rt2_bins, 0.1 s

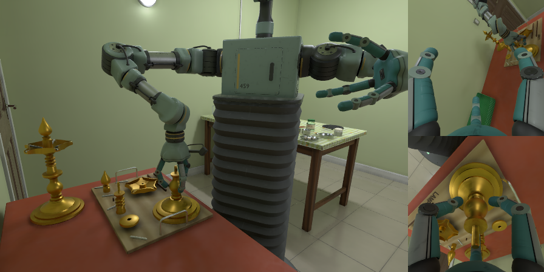R 369 -186 110, -1 0 -100, 99 -13 -1, 55, tips 0 -35 146, 30 17 147, -30 18 147. L 411 225 452, 25 -96 -10, -88 -18 -43, 142, tips 0 82 147, 71 -41 147, -71 -41 147. Base. Camera 974 185 459, -88 -40 -25, -41 91 1

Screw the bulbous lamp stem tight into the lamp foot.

0 128 128 128 128 128 128 206 128 126 128 130 129 128 126 129 128 128 128 128 128 128 128 0 128 128 128 128 128 128 128 128 128 128 128 128
